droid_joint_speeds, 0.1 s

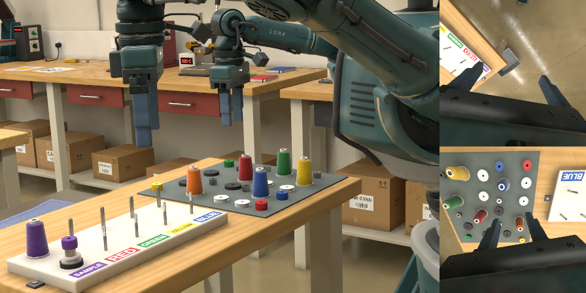R joints 119 95 -104 117 -85 105 -132, 322 -445 183, 0 0 -100, 43 90 0, 50. L joints 128 31 -111 95 -58 88 -123, 448 130 280, 0 0 -100, 0 100 0, 110. Torso joints 411. Base. Camera 339 1143 479, 1 -98 -22, -100 0 -5

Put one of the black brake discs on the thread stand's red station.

[0.66, 0.22, -1.16, -0.38, -0.50, -0.38, -0.21, 0.55, -0.05, 0.02, -0.03, 0.07, -0.05, -0.08, 0.03, 0.00, 0.040, 0.000, 0.000, 0.00]
